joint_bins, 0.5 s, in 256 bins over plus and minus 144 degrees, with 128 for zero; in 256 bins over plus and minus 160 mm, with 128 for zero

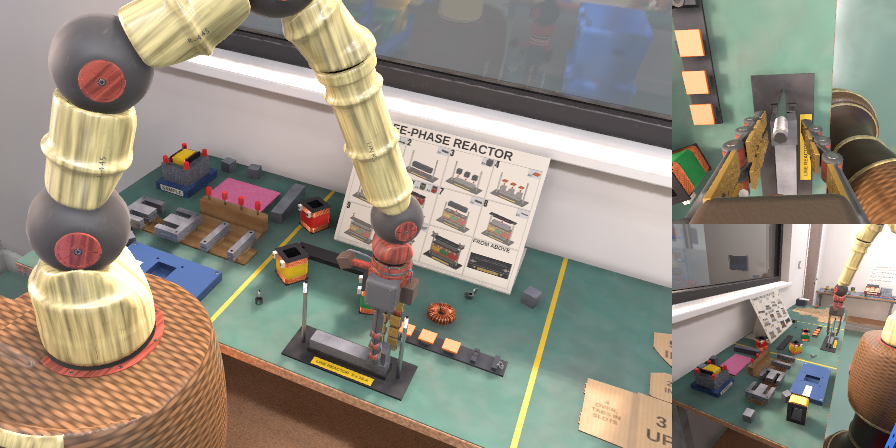R joints 46 15 37 106 0 22 41, 347 -331 63, 0 0 -100, -100 -5 0, 42. Torso joints 257. Base. Camera -445 -601 878, 75 35 -56, 46 -89 6

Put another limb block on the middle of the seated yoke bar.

128 125 127 129 128 130 129 82 128 128 128 128
